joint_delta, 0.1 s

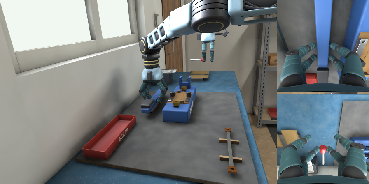R joints 123 36 -127 102 -66 70 128, 483 -162 165, 0 0 -100, -24 97 0, 57, tips 19 -37 131, 19 37 131, -19 16 131, -19 -16 131. L joints 94 23 -115 57 -74 72 -135, 605 193 54, 0 0 -100, -97 -23 0, 33, tips 19 25 130, 19 -25 131, -19 -25 131, -19 25 130. Torso joints 684. Base. Camera 195 865 336, 56 -77 -30, -82 -56 -10

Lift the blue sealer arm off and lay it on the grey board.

R501500500500500500500501t500500500i500500500m500483493r500517493 L507502499505503503502504t500503501i500498500m500498500r500502500
